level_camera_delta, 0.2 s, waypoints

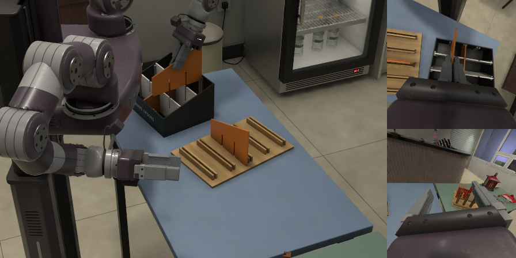R -45 891 1117, 100 7 -4, 0 -41 -91, 94. L -58 984 1741, -42 87 -27, -56 -1 83, 8. Base. Camera 1187, 0 58 82, 100 0 0

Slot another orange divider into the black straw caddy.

R500500500 L500512500500500500492 B500500500
